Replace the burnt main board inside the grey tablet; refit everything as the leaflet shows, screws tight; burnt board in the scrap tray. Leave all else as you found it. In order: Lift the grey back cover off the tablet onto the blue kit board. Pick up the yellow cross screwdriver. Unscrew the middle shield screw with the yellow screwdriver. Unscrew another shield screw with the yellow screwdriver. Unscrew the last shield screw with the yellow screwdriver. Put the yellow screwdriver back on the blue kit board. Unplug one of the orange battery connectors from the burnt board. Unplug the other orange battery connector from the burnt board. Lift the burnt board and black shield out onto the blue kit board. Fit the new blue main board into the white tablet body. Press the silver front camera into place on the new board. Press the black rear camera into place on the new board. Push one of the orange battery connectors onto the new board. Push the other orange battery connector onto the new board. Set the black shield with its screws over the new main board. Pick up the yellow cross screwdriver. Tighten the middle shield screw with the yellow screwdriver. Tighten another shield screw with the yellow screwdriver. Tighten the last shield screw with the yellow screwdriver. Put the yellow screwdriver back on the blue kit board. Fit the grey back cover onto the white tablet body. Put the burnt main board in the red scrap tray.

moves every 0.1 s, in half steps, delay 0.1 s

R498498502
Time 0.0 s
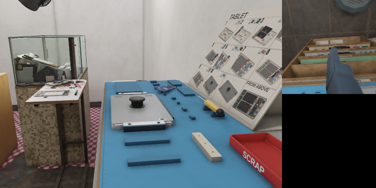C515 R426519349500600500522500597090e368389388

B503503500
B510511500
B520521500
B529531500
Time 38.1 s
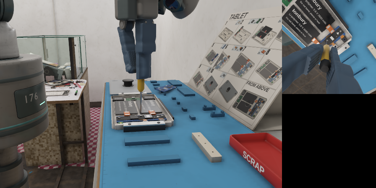C515 R496525366500600499563500422013e430403407

R498508504500492500500
R500504504500452500500
R502502506500408500500
R502502506500386500500
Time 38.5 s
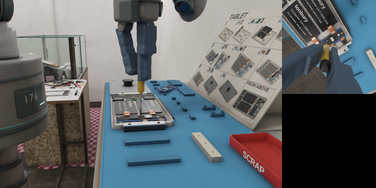C515 R496526366500600500579500439013e431404407

R501502508500382500500
R499502508500380500500
R499502508500380500500
R496502506500380500500
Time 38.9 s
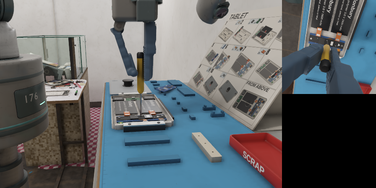C515 R497526367500600499598500519013e431404407

R496502506500380500500
R494502506500380500500
R494502506500380500500
R492502505500380500500
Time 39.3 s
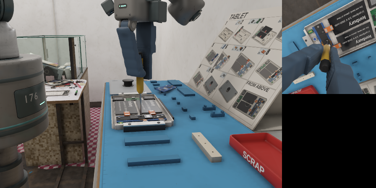C515 R496526368500600500549500587013e431403408

R492502503500380502500
R492502503500380502500
R492502501500380500500
R492502501500380500500
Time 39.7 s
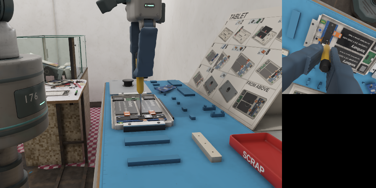C515 R495526369500600500465500594013e430403408

R494502498498382500500
R496502498498382500500
R496502496498380500500
R496502496498380500500
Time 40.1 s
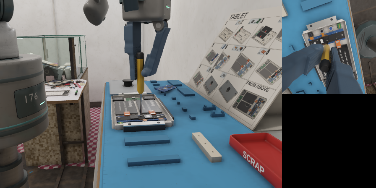C515 R494526368500600500406500534013e430402408

R498502496498380500500
R500502496498380500500
R500502496498388500500
R500502500498428500500
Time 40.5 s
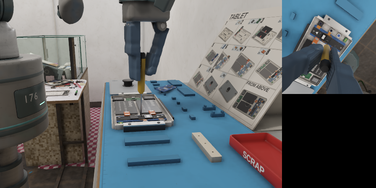C515 R494526367500600501413500451013e430403407

hold
R498502502
R498502502500498498500
hold
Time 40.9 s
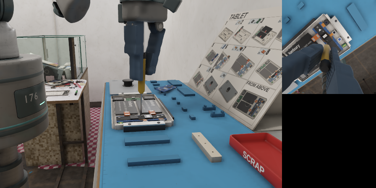C515 R494526367500600500425500434013e430403407

hold
R498494502
R498486502500506500500
R498486504500532500500
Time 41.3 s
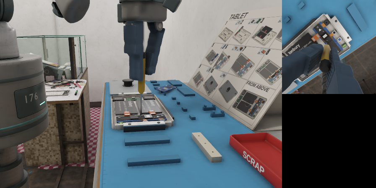C515 R494525366500600500425500433013e430403407

R496492506500562500500
R497498508500592500500
R499498508500612500500
R501496508500620500500
